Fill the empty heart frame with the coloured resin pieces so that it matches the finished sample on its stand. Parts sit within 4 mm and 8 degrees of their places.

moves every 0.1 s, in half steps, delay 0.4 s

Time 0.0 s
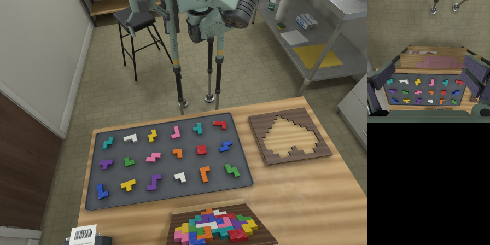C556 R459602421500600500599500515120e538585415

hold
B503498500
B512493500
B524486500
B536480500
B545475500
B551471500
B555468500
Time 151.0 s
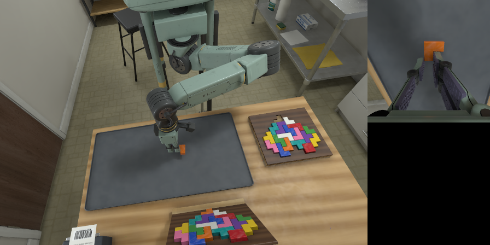C556 R479660332500600500495500400016e556606379

R654500555500560498500e525494655
R650500553500560498500e511498642
R650502551502558498500e500498626
R652502553502558498500e492500614
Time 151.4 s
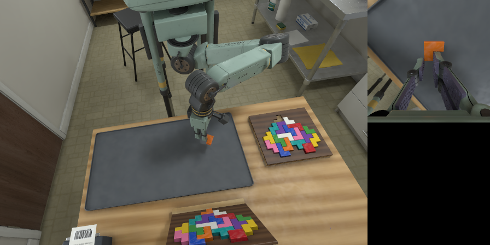C556 R507656342499600499459499409016e571614403

R652504553500558498500e483492601
R646508551500558498500e485504582
R639512548500554498500e486504564
R621516542500548498500e488504548
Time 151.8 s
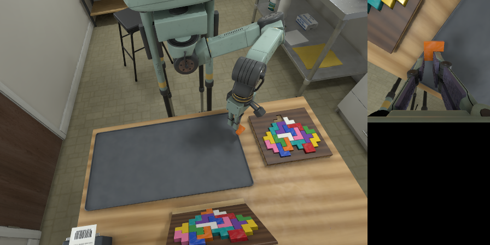C556 R539656353499600500424499435016e575614434

R581518527500532498500
R544518513500518498500
R518516505
R506510500
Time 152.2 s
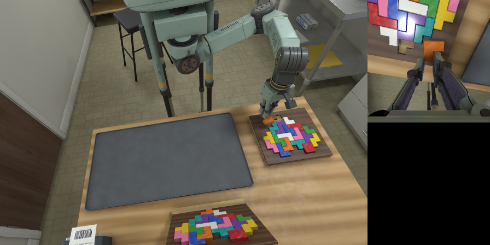C556 R570657363499600500404499471016e572614452

hold
hold
hold
R500502502
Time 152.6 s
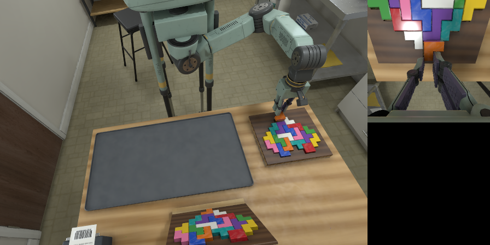C556 R582661367500600500401500487016e572616455

R504506504
R504508504
R502510502
R500512500
R500512500
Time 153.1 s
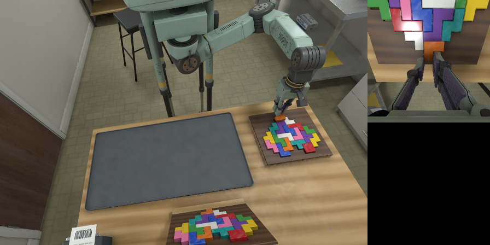C556 R582661367500600500401500487016e572617455

R500512500
R500512500
R500512500
R500508500
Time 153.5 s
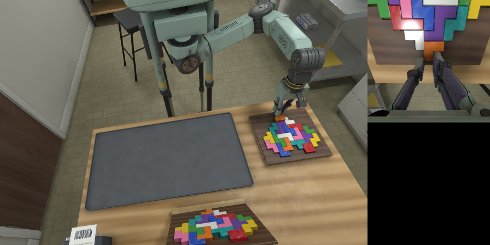C556 R583663368500600500401500487016e572618456

R500504500
hold
hold
R500502500500500500510
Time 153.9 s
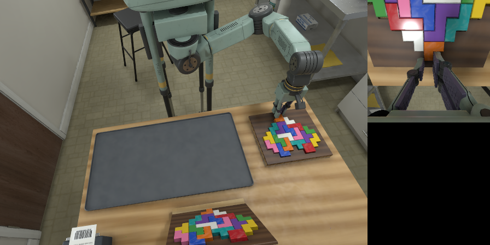C556 R583666368500600500401500487016e572619456

R500502500500500500506
hold
hold
R500496500
R500482500
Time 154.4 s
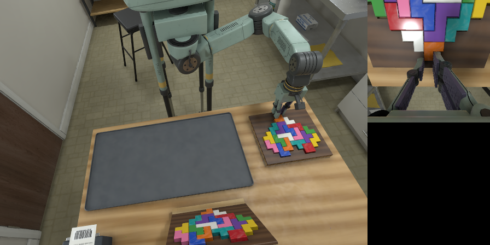C556 R583667368500600500401500487018e572619457

R500464494
R503444476
R507432454500500500540
R510424428500500500540
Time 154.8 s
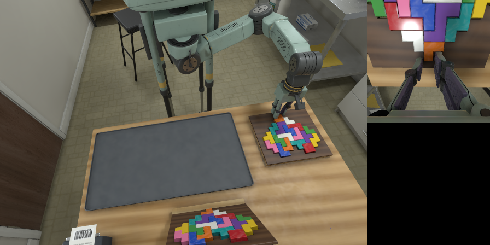C556 R583666368500600500401500487022e572619457

R513422412500500500540
R513424402500500500540
R513438414500500498540
R510454432500500498540
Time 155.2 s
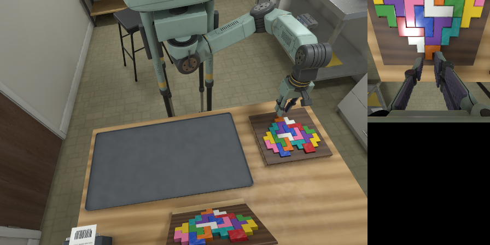C556 R583656363500600500401500487023e572614451

R505472456500500498536
R503488480
hold
hold
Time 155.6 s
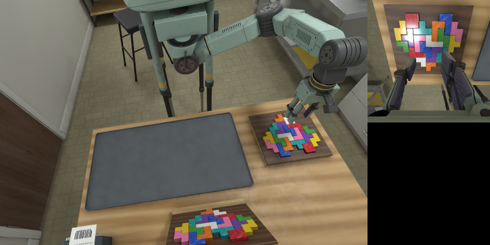C556 R586640344499600500401499487054e572605429

hold
hold
hold
hold
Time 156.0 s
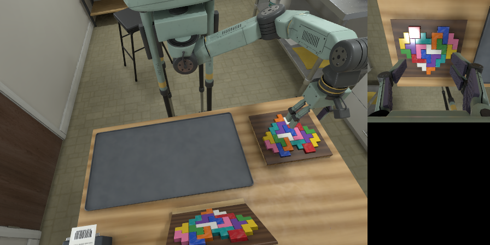C556 R587636338500600501401500487090e571603423

hold
hold
hold
hold
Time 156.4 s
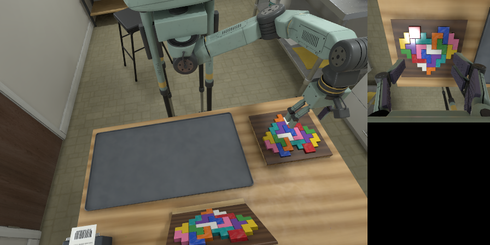C556 R587636338500600500401500487090e571603423

hold
hold
hold
hold
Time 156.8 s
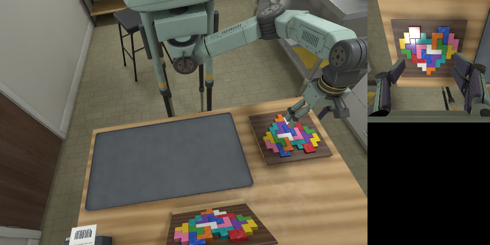C556 R587636338500600500401500487090e571603423

done
